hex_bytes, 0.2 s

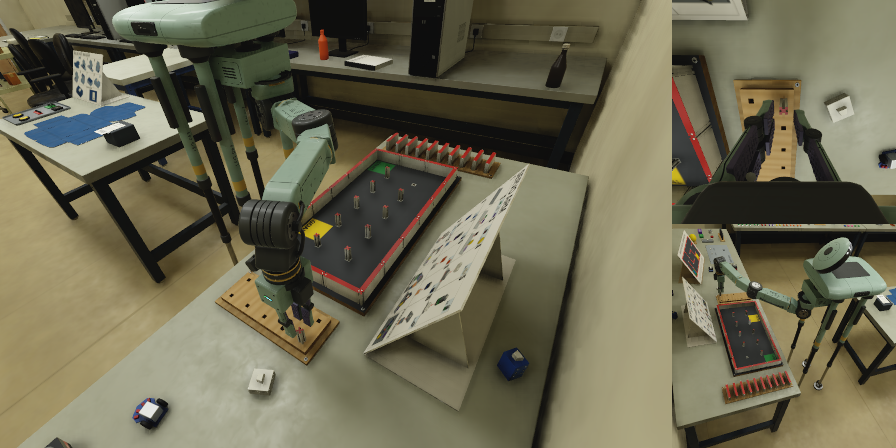R -116 535 357, 0 100 0, -57 0 -82, 25. Base. Camera 1382, -5 64 77, 100 7 0

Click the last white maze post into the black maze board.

7FE802859800800800CA9800800800
